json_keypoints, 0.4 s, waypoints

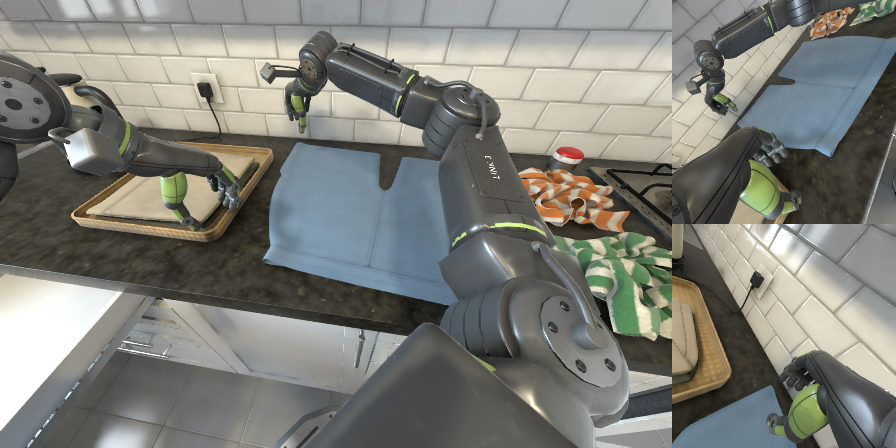R 676 -409 1020, 20 -4 -98, 95 -23 20, 47, tips 15 16 124, 21 78 125, 4 78 125, -12 79 122, -27 81 109. L 437 -89 1024, 1 0 -100, -20 98 0, 48, tips 15 -15 124, 21 -79 125, 4 -78 125, -12 -79 122, -27 -81 109. Base. Head -40 44. Camera 86 -55 1280, 55 -46 -70, -64 -77 0
{"right": {"points": [652.2, -403.9, 1137.0, 643.8, -401.3, 1012.7, 707.9, -416.5, 1026.3], "thumb": [15.0, 15.9, 124.3], "index": [21.0, 78.3, 125.2], "middle": [4.1, 78.1, 125.4], "ring": [-12.4, 78.8, 121.8], "little": [-27.2, 80.6, 109.0]}, "left": {"points": [436.3, -89.1, 1143.7, 430.2, -56.0, 1023.6, 443.6, -122.6, 1023.8], "thumb": [15.1, -15.4, 124.3], "index": [20.9, -78.6, 125.2], "middle": [4.1, -77.9, 125.4], "ring": [-12.4, -79.0, 121.7], "little": [-27.1, -80.6, 109.0]}, "base": [0.0, 0.0, 0.000], "head": [-0.699, 0.768]}

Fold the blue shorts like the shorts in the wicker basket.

{"right": {"points": [697.6, -427.3, 1080.7, 666.2, -418.7, 960.4, 731.4, -436.8, 961.1], "thumb": [15.2, 16.4, 124.5], "index": [20.9, 78.4, 125.2], "middle": [4.1, 78.2, 125.5], "ring": [-12.5, 78.6, 121.7]}, "left": {"points": [374.8, -168.3, 1078.6, 381.8, -135.0, 958.6, 367.8, -201.8, 958.7], "thumb": [15.3, -15.1, 124.3], "index": [20.9, -78.7, 125.1], "middle": [4.1, -78.0, 125.4], "ring": [-12.4, -78.4, 121.7]}, "base": [0.0, 0.1, 0.000]}
